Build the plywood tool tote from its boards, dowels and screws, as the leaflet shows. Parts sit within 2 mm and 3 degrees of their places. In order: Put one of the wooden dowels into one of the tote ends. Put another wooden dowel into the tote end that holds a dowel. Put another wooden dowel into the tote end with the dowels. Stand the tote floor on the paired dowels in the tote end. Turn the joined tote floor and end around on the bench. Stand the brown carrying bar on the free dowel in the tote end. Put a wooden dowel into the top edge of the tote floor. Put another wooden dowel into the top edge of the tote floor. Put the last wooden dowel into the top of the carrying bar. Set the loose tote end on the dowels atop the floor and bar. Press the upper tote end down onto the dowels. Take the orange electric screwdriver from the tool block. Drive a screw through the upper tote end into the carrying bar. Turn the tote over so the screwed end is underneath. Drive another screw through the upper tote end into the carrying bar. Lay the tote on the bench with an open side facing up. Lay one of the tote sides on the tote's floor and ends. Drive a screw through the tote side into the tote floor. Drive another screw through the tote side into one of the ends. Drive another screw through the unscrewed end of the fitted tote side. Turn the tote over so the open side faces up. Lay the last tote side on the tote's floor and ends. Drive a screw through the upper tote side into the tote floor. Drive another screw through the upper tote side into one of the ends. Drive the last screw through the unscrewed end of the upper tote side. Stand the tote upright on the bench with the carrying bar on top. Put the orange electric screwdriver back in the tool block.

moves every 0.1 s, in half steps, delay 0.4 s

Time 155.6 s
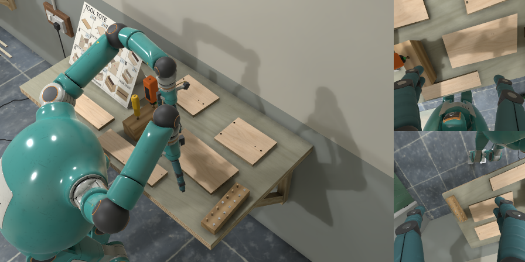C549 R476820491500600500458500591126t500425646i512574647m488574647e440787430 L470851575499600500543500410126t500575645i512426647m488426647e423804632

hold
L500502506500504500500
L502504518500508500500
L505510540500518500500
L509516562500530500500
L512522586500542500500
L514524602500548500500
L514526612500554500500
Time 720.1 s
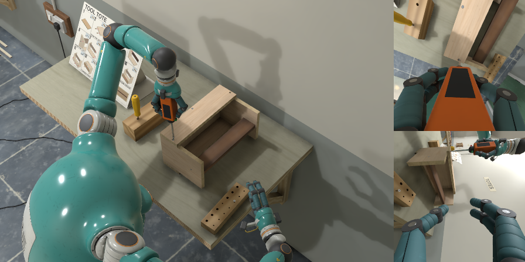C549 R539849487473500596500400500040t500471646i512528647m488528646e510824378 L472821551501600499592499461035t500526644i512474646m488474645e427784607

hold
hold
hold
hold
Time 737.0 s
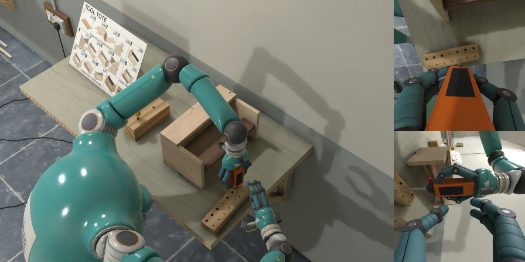C549 R539849488473500596500400500040t500471646i512528647m488528646e510824378 L525860509501600499582500557035t500526644i512474646m488474646e479787567

hold
hold
hold
hold
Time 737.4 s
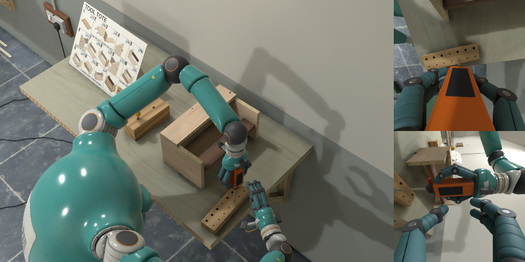C549 R539849488473500596501400500040t500471646i512528647m488528646e510824378 L525861509501600499582500557035t500526644i512474646m488474646e479787567

hold
hold
L500498500
L500492500
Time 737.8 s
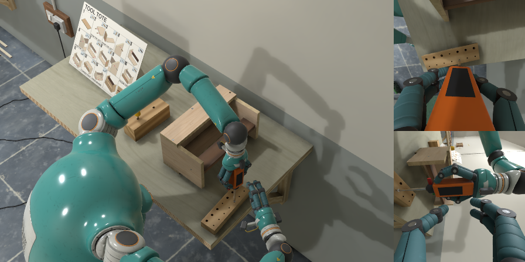C549 R539849488473500596500400500040t500471646i512528647m488528646e510824378 L525861509501600499582500557035t500526644i512474646m488474646e479787567

L500480500
L500468500
L500460500
L498454504500498500500
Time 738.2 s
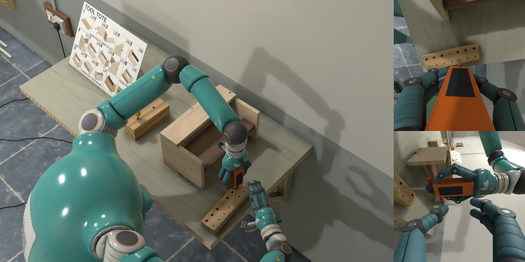C549 R539849488473500596501400500040t500471646i512528647m488528646e510824378 L525860509500600499582500557035t500526644i512474646m488474646e479787567

L498452518500490500500
L499452538500480500500
L499450564498466500500
L500450588500456500500
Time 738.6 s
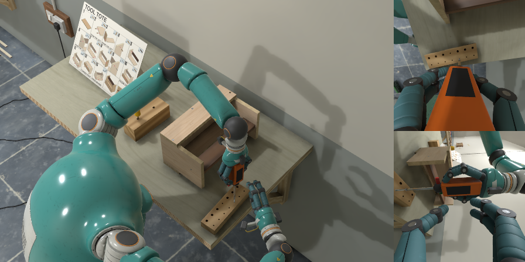C549 R539849488473500596500400500040t500471646i512528647m488528646e510824378 L525853509501600499582500558035t500526644i512474646m488474646e477784567

L498448602500448500500
L498448610500444500500
L498448612500442500500e451484543
L500448614500442500500e451484537
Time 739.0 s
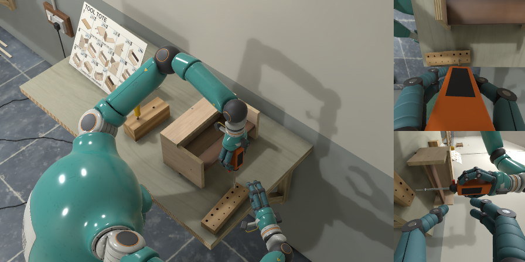C549 R539849488473500596500400500040t500471646i512528647m488528646e510824378 L525842522501600499566500575035t500526644i512474646m488474646e470780575

L498448610500444500500
L498448610500444500500
L500448612500444500500
L500448614502442500500
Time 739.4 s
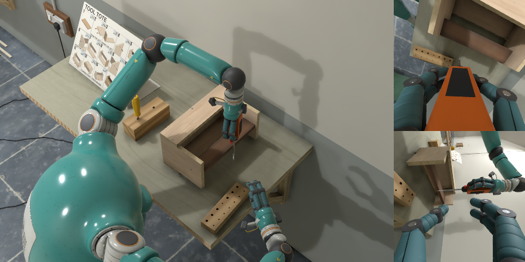C549 R539849488473500596500400500040t500471646i512528647m488528646e510824378 L525831546502600499529501596035t500526644i512474646m488474646e459777585

L498448612502442500500
L498448612500442500500
L500448610500444500500
L500450608502444500500
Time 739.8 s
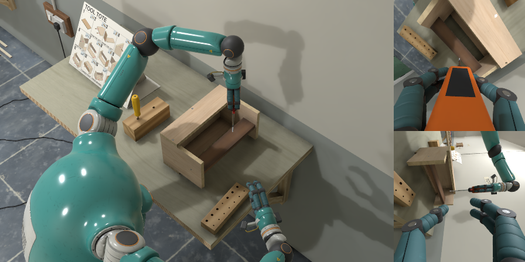C549 R539849488473500596500400500040t500471646i512528647m488528646e510824378 L525821571502600499487501599035t500526644i512474646m488474646e453776590

L500460594502450500500
L500474580502458500500
L501496554502472500500
L501514534502484500500
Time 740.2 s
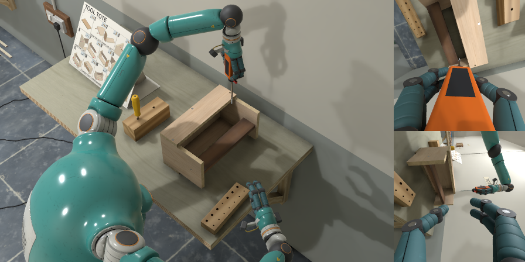C549 R539849488473500596500400500040t500471646i512528647m488528646e510824378 L525810595502600500446501584035t500526644i512474646m488474646e454776589

L500526514500492500500
L500528504
L502520500
L500512498e492496502
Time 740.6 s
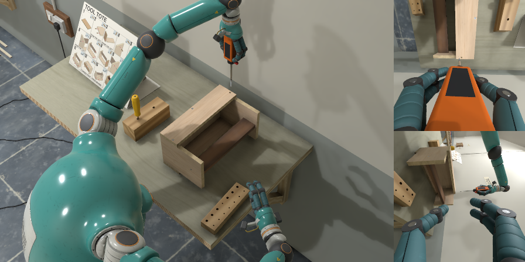C549 R539849488473500596501400500040t500471646i512528647m488528646e510824378 L525808608502600501428500570035t500526644i512474646m488474646e458778588

hold
hold
L500496500
hold
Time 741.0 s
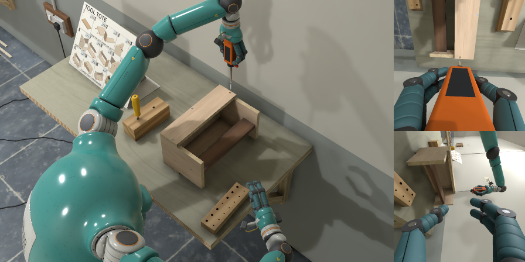C549 R539849488473500596501400500040t500471646i512528647m488528646e510824378 L525813609502600501428501569035t500526644i512474646m488474646e456779590

hold
hold
L498502500
L496508502502500500500
L496512502
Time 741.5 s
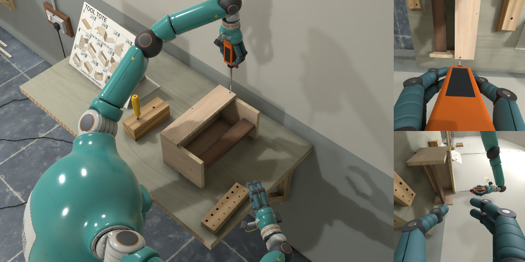C549 R539849488473500596500400500040t500471646i512528647m488528646e510824378 L525813609502600501428501569035t500526644i512474646m488474646e456779590

L498508502
L500504500
L500502498
L500504498
L500504500
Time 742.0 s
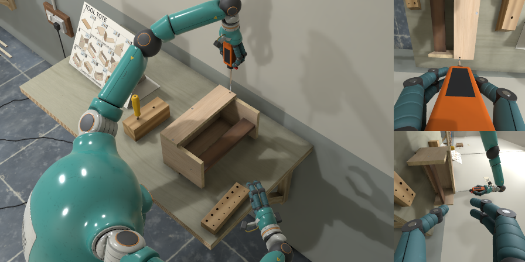C549 R539849488473500596500400500040t500471646i512528647m488528646e510824378 L525815609502600502428500569035t500526644i512474646m488474646e454779591

L500504500
L500504500
L498504500
L498502500
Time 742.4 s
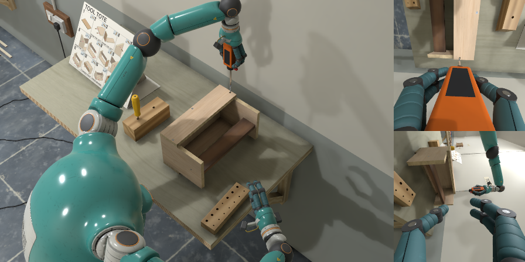C549 R539849488473500596500400500040t500471646i512528647m488528646e510824378 L525817609502600502428500569035t500526644i512474646m488474646e454780592

L500502500
L500504500
L500504500
L498504500
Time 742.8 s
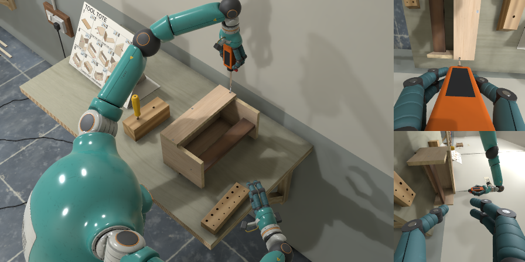C549 R539849488473500596501400500040t500471646i512528647m488528646e510824378 L525818609502600502428500569035t500526644i512474646m488474646e453780593

L500504500
L500504500
L500502498i500528490
L500502498
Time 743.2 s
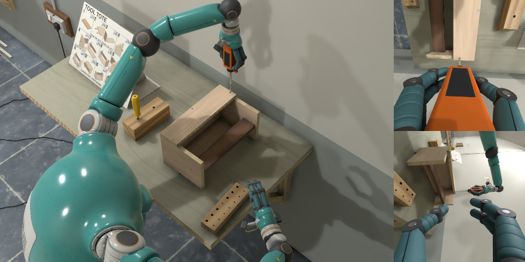C549 R539849488473500596501400500040t500471646i512528647m488528646e510824378 L525819609502600502428500569035t500526644i512474646m488474646e453780593

L500504500
L500504500
L498502500
hold
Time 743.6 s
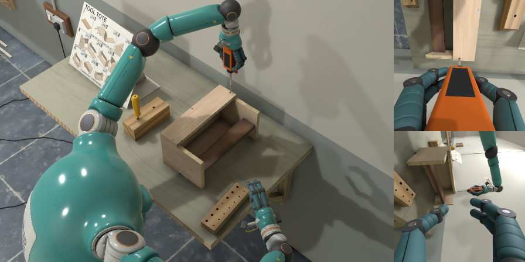C549 R539849488473500596501400500040t500471646i512528647m488528646e510824378 L525820609502600502428500569035t500526644i512474646m488474646e453781594

hold
hold
L500504500
L500508500
